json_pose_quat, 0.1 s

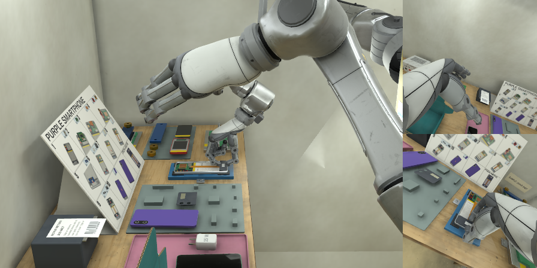R 526 -361 25, 2 11 -99, 100 -6 1, 5, tips 17 35 122, 18 65 123, 7 48 72, -11 45 64. L 612 264 442, 33 -71 -62, -89 -45 5, 104, tips 9 10 133, 25 -112 135, 7 -113 135, -11 -113 131. Base. Camera 580 985 653, 1 -93 -36, -100 1 -4
{"right": {"position": [0.526, -0.361, 0.025], "rotation": [0.034, -0.726, -0.686, -0.043], "gripper": 0.005, "thumb": [0.017, 0.035, 0.122], "index": [0.018, 0.065, 0.123], "middle": [0.007, 0.048, 0.072], "ring": [-0.011, 0.045, 0.064]}, "left": {"position": [0.612, 0.264, 0.442], "rotation": [0.246, 0.773, -0.462, 0.358], "gripper": 0.104, "thumb": [0.009, 0.010, 0.133], "index": [0.025, -0.112, 0.135], "middle": [0.007, -0.113, 0.135], "ring": [-0.011, -0.113, 0.131]}, "base": [0.000, 0.000, 0.000]}

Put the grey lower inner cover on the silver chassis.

{"right": {"gripper": 0.007, "thumb": [0.017, 0.033, 0.122], "index": [0.018, 0.068, 0.123], "middle": [0.007, 0.047, 0.077], "ring": [-0.011, 0.044, 0.069]}}
